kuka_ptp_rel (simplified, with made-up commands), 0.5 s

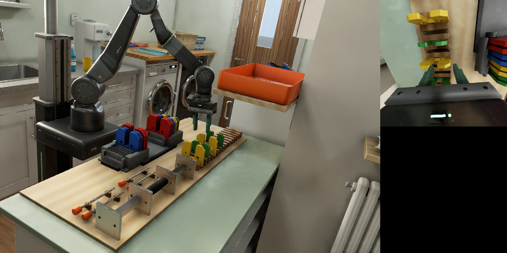R joints -30 35 90 -4 49 -57, 533 179 129, 12 0 -99, -99 1 -12, 48. Torso joints 517. Base. Camera 1011 -914 573, -41 84 -35, 87 48 14

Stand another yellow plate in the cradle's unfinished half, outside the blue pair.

PTP_REL {A1 0.11, A2 0.39, A3 0.09, A4 -0.02, A5 -0.48, A6 -0.07}
